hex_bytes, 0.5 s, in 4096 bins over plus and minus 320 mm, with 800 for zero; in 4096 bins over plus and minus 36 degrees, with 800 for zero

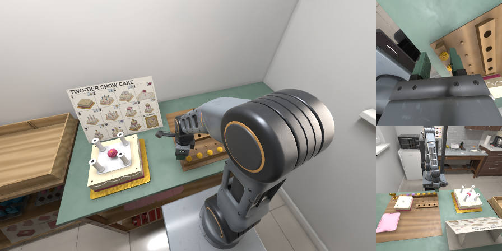R -32 565 338, -13 99 0, 2 1 100, 43. Base. Camera 682, 0 75 66, 100 0 0

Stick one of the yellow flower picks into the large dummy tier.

74C82386F81F82E73C8A7800800800
